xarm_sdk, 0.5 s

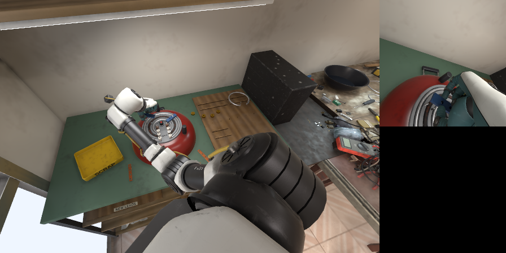R 530 -338 165, 1 0 -100, 46 -89 0, 6, tips 18 32 106, 19 61 109, 6 45 63, -10 42 56, -22 41 51. Base. Head -51 51. Camera 40 -62 732, 40 -49 -78, -78 -63 0
arm.set_servo_cartesian([529.7, -338.0, 165.2, -180.0, -0.4, 27.7])
arm.set_gripper_position(51)
arm.move_thumb(18.2, 32.2, 106.2)
arm.move_index(18.8, 60.7, 108.8)
arm.move_middle(6.3, 45.2, 62.9)
arm.move_ring(-10.1, 42.4, 56.1)
arm.move_little(-22.0, 41.4, 50.9)
base.move(0.0, 0.0, 0.0)
head.move(-51.0, 50.9)

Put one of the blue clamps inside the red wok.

arm.set_servo_cartesian([419.7, -344.3, 173.4, -180.1, -0.1, 29.2])
arm.set_gripper_position(0)
arm.move_thumb(18.2, 36.8, 103.3)
arm.move_index(19.8, 53.1, 105.0)
arm.move_middle(6.3, 44.4, 62.5)
arm.move_ring(-10.5, 41.9, 56.7)
arm.move_little(-21.7, 41.4, 50.8)
